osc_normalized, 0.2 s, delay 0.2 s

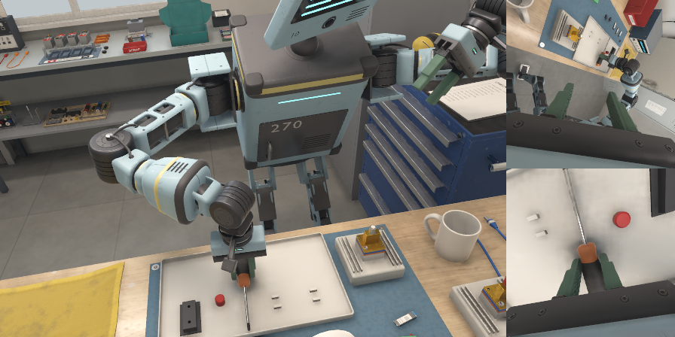R 499 -260 31, 0 1 -100, -10 -100 -1, 30. L 402 170 359, 16 -69 -71, 16 -69 71, 55. Base. Camera 1041 -293 740, -78 11 -61, 20 98 -7

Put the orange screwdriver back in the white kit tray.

[0.000, 0.000, -0.023, 0.000, 0.000, 0.000, 0.73, 0.000, 0.000, 0.000, 0.000, 0.000, 0.000, 0.00, 0.000, 0.000, 0.000]
